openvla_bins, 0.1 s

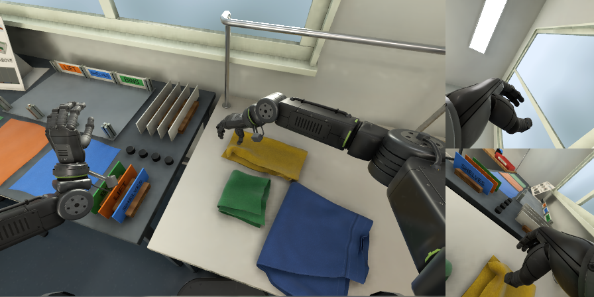R 24 -33 690, -8 58 81, -91 -37 17, 50, tips 12 7 105, 17 67 105, 3 71 105, -11 73 103, -23 70 92. L -322 -80 477, 0 -82 58, 0 58 82, 32, tips 13 -17 104, 18 -62 106, 4 -62 106, -10 -62 102, -23 -64 92. Base. Head 0 53. Camera 1393, 0 -60 -80

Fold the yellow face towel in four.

128 126 131 127 129 125 126 128 126 128 128 126 128 128 130 128 128 130 128 128 127 128 128 128 128 128 128 128 99 128 128 128 128 128 128 128 128 128 128 128 128 128 128 128 128 128 128 128 128
